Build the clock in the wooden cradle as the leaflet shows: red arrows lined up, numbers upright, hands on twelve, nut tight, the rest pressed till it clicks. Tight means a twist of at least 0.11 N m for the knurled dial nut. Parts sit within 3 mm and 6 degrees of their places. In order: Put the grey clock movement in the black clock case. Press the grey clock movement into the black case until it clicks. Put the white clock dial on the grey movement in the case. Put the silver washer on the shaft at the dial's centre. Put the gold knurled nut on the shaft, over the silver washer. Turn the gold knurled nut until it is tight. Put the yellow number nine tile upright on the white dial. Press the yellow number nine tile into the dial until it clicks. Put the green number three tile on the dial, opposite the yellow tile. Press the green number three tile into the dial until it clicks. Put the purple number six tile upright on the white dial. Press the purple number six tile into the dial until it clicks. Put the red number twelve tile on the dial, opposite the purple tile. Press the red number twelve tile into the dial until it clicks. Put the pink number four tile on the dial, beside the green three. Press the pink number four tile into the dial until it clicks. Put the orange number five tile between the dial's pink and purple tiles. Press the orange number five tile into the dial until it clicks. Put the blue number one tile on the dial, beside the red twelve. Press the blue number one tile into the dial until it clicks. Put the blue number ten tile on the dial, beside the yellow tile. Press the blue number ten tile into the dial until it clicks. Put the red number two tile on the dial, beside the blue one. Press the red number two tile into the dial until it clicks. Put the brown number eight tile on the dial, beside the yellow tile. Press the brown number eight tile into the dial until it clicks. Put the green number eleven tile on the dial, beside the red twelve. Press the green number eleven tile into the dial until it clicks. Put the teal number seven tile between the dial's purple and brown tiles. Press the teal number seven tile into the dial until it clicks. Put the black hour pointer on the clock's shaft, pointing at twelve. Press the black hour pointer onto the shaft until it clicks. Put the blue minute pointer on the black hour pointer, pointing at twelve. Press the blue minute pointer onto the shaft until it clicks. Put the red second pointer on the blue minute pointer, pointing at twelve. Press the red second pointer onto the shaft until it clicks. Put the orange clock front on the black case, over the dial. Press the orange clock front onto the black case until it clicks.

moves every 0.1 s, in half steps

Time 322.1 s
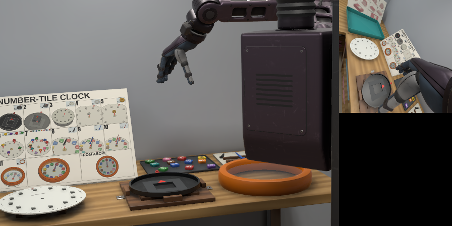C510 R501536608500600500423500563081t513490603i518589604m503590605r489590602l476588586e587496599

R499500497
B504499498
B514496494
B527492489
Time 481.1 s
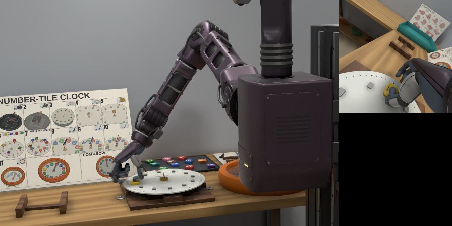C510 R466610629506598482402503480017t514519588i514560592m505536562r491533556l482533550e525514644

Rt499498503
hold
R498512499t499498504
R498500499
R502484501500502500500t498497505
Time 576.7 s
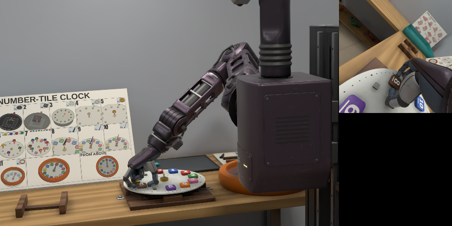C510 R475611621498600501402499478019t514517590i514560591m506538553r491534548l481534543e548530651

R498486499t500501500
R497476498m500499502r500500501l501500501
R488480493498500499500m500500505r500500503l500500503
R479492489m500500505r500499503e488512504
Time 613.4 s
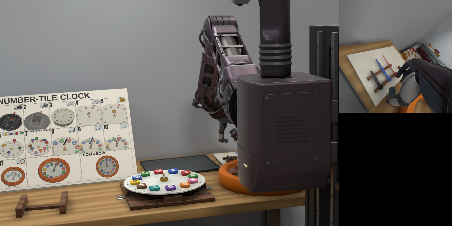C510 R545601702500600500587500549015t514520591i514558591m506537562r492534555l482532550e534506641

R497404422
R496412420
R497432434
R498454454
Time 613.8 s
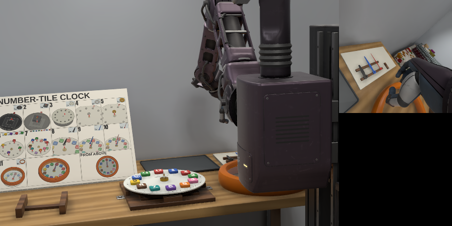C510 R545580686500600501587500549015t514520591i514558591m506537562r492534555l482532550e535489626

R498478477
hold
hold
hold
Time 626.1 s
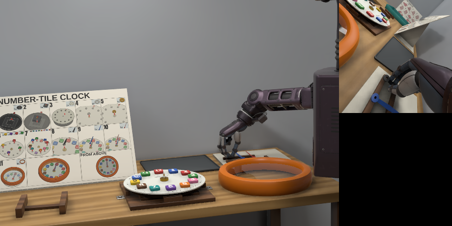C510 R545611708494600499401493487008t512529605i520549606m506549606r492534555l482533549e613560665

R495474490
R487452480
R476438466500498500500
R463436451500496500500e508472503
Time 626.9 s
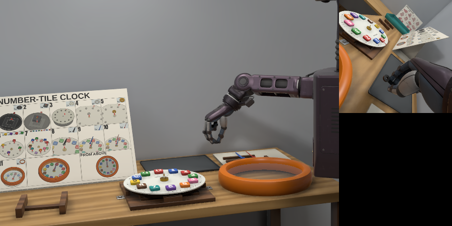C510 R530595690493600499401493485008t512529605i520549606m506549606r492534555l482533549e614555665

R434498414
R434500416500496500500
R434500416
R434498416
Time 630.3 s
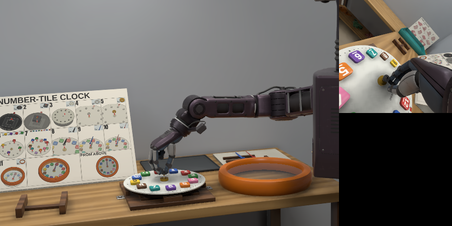C510 R490603640493600501404494472008t512529605i520549606m506549606r492534555l482533549e580564660

R504502498
R501502498
hold
R499502497
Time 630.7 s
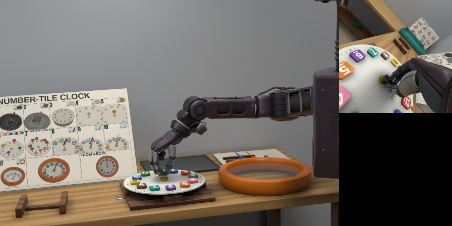C510 R490604640493600501404494472008t512529605i520549606m506549606r492534555l482533549e580565660

hold
R499502497
hold
hold
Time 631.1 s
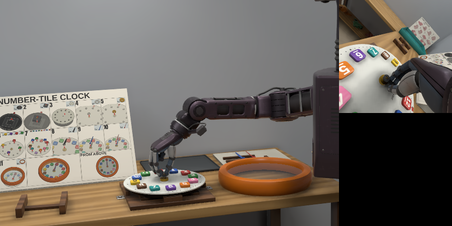C510 R490605639493600501404494472008t512529605i520549606m506549606r492534555l482533549e580565659

R501500498
hold
R501502498
hold
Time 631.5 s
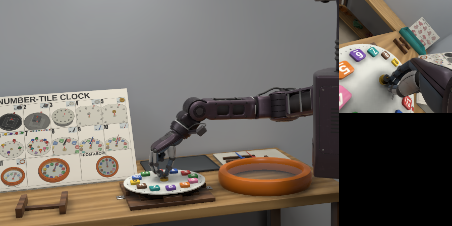C510 R490605639493600501404494472008t512529605i520549606m506549606r492534555l482533549e580565659

hold
hold
hold
R499498497
hold
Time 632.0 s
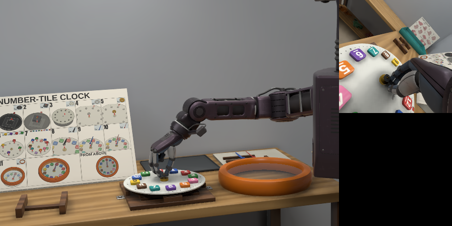C510 R490605639493600501404494472008t512529605i520549606m506549606r492534555l482533549e580565659

hold
hold
R501500498
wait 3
Rt500501500m500499500
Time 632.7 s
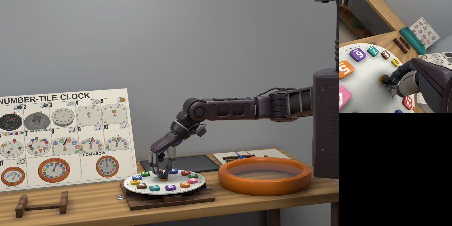C510 R490605640493600501404494472008t512529605i520549606m506549606r492534555l482533549e580565659

Rt499500500i500499500m500499500
Rt500498500i500502500m500502500
Rt500496500i500505500m500505500
Rt500494500i500507500m500508500
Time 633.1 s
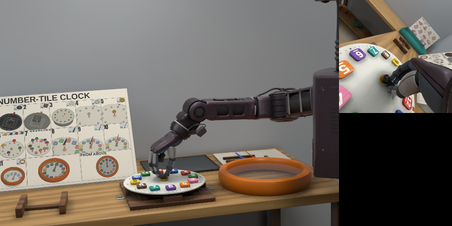C510 R490605640493600501404494472012t512527605i520551606m506551606r492534555l482533549e580565659

Rt500496500i500505500m500505500l500500501
Rm500502499r500500501
Rt500500499i500500499
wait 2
R501490498499504497500
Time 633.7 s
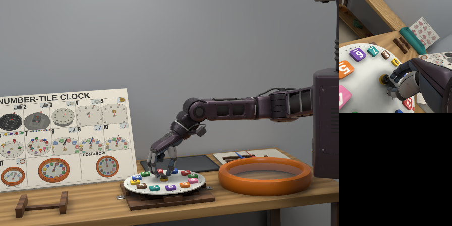C510 R490605640493600501404494472020t512523604i520555605m506555605r492534556l482533550e580565659

R499478497497512489500
R503474492499514487500
R513484482501508491500
R521494478
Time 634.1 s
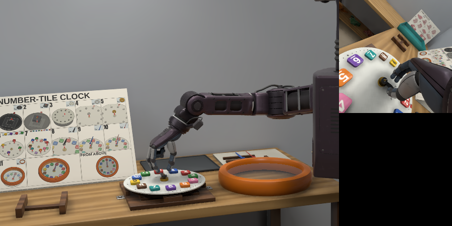C510 R491602638500600500402500480020t512523604i520555605m506555605r492534556l482533550e578563659

R520498479500498500500
R514500485
hold
hold
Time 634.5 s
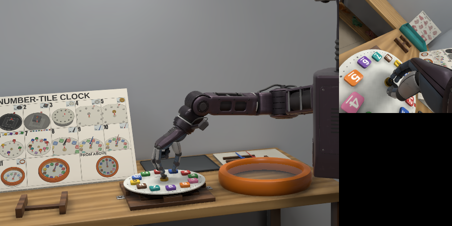C510 R494602636500600500402500479020t512523604i520555605m506555605r492534556l482533550e580563660

hold
R500504496
R500510496
R499516497
R501516498500502500500
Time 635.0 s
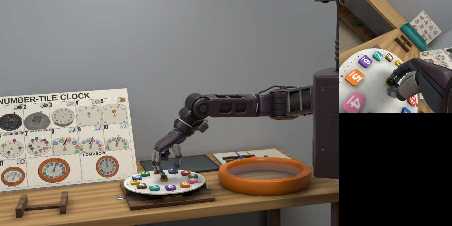C510 R494603635499600500402499479019t512523604i520555605m506555605r492534556l482533550e580564660

R501520498
R503524499i500500501
R503524499
Rm500502502
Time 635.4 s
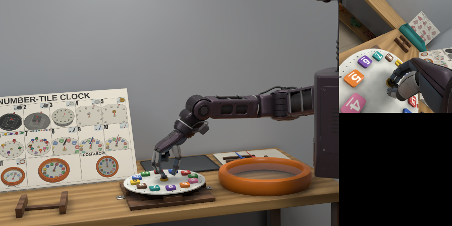C510 R493604635498600500402498480018t512523604i520554604m506554604r492534556l482533550e580565660

Ri500502502
Rm499503502
hold
R502516501t501504500i500499500m500499500
R502502501t502516496i500493498m500493498r500500498l501500499
R507484507t503528489i499486495m500486494l501500498
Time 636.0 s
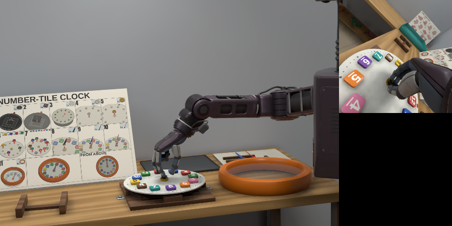C510 R494604635498600500402498480012t513528604i520553605m505552605r492534555l482533550e580564660

R517462518t504529486i498483493m499485493r500500497
R533450537t499488504i501506502m500506503r500500501l500500501
R551460558e562470522
R565478576499502502500
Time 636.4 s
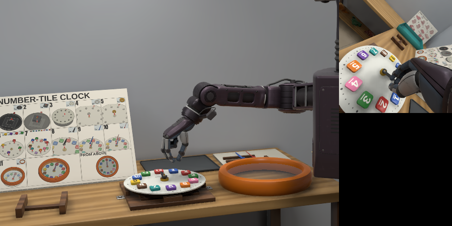C510 R502596645499600500402499480009t513530604i520552605m505551605r492534555l482533549e587560663

R570490584
R572496588499502502500
R572498585501502503500
R572500585
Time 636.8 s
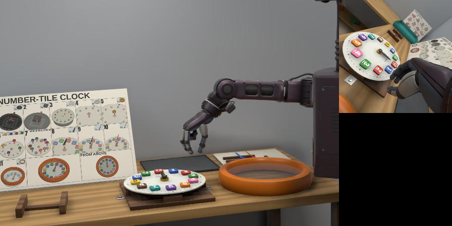C510 R516595663497600499402497481015t513526605i520553606m505553606r492534555l482533550e604557665

R572500585
R571498587499502502500
R571498587
R572500585501502503500
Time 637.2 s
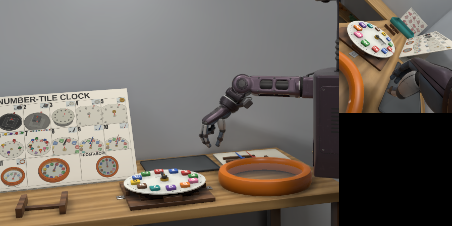C510 R531595681496600499402496482015t513526605i520553606m505553606r492534555l482533550e616554665

R573500586
R572504585502502501500
R569510586
R566524579501502503500
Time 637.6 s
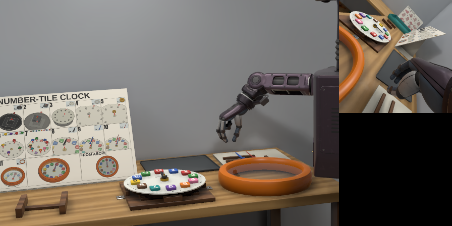C510 R546596699494600499402494483015t513526605i520553606m505553606r492534555l482533550e622552664

R560544571
R546550555502502501500
R528542534500502500500
R514526516
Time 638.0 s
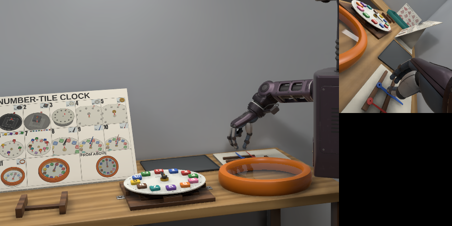C510 R554605709493600499401493485015t513526605i520553606m505553606r492534555l482533550e620555664

R505510503
hold
hold
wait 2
R498498499
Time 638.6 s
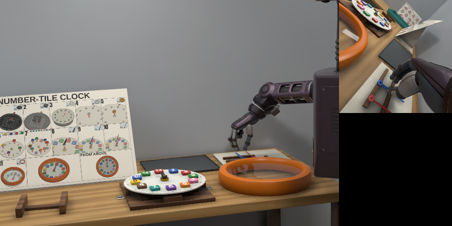C510 R555606710493600499401493485015t513526605i520553606m505553606r492534555l482533550e620556664

hold
hold
hold
R499510497
R499520497
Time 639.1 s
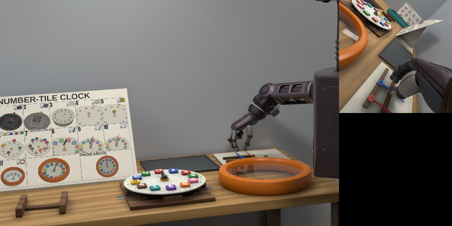C510 R554608710493600499401493485015t513526605i520553606m505553606r492534555l482533550e619556664

R499530497
R499532497e494504499
R501524498
R501512498
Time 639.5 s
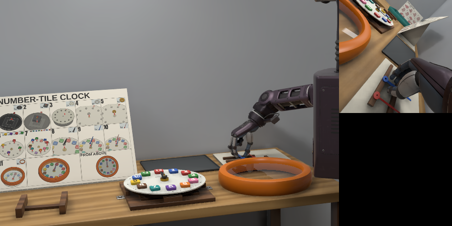C510 R554613710493600499401493485015t513526605i520553606m505553606r492534555l482533550e618557664

R499506497
hold
hold
Rt500506500i500494500m500494500
hold
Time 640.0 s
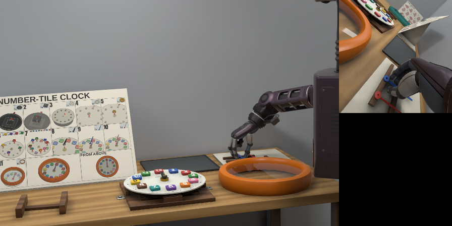C510 R554614710493600499401493485013t513526605i520552606m505552606r492534555l482533550e618558664

Ri499494500m500494500
Rt500505500i499493500m500494500
Rt500502499i500498499m500498499
Ri500499499
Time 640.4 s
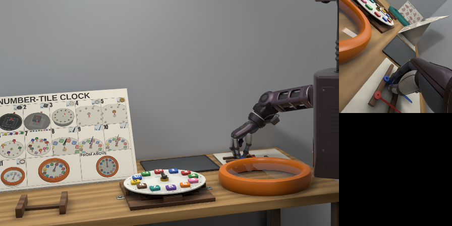C510 R554614710493600499401493485004t513530605i520546606m505546606r492534555l482533550e618558664

Rr500500499
R501494498l500500499
R501488498
R499484497
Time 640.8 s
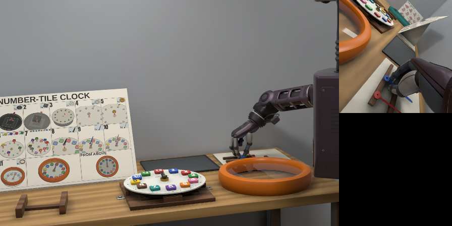C510 R554613710493600499401493485005t513530604i520547606m505547606r492534554l482533549e618557664

R499486497
R499490497
hold
hold
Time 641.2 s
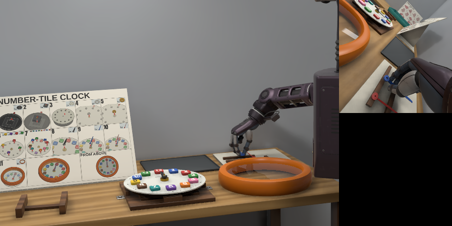C510 R554611710493600499401493485005t513530604i520547606m505547606r492534554l482533549e619556664

hold
R498490496
R494476491
R486456482
R474440470
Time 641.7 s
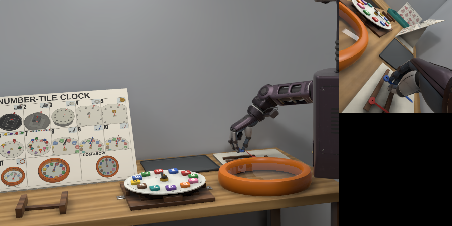C510 R553606708493600499401493485005t513530604i520547606m505547606r492534554l482533549e620555664

R460438454500498500500
R447444441
R438462433500498500500
R434482428
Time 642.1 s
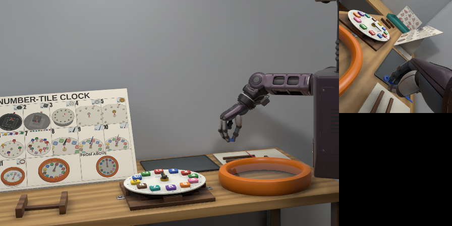C510 R545596699493600499402493484005t513530604i520547606m505547606r492534554l482533549e621552664

R432494424500498500500
R431498421
R431498421
R430500420499498502500
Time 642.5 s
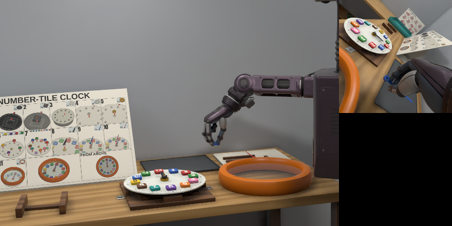C510 R531595684494600499402494483005t513530604i520547606m505547606r492534554l482533549e616554665

R430500423
R430500423500498500500e450510501
R430498423500498500500e441506501
R430498420
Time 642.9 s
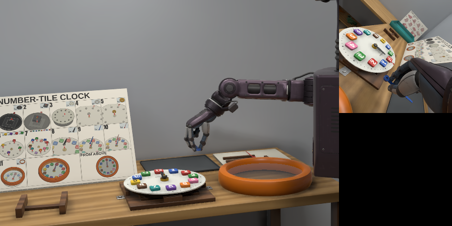C510 R514595667494600499402493482005t513530604i520547606m505547606r492534554l482533549e605556665

R431500421
R432500424500498500500
R432500424
R434504425500498500500
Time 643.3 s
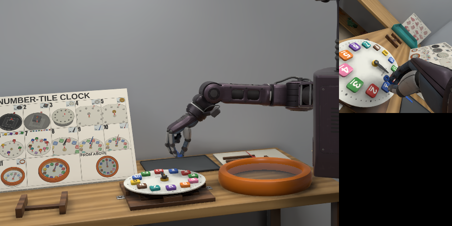C510 R500595651494600499402494481005t513530604i520547606m505547606r492534554l482533549e591559664

R441510432
R454518445
R474522467
R489520484
